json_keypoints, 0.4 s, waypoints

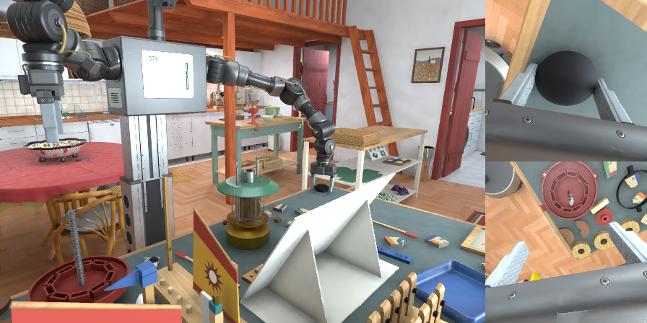R 481 -449 400, 0 0 -100, 96 -29 0, 110. L 443 631 15, 0 0 -100, 97 23 0, 75. Base. Camera 1194 -589 490, -71 66 -24, 68 73 0
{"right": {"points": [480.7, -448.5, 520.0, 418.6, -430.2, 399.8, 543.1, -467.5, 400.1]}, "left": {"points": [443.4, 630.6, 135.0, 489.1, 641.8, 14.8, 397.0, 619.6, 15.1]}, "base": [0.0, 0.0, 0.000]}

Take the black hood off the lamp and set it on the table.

{"right": {"points": [480.0, -449.0, 520.1, 418.0, -430.8, 399.9, 542.5, -468.0, 400.3]}, "left": {"points": [443.4, 629.4, 131.7, 497.7, 642.5, 11.7, 389.0, 616.5, 11.7]}}
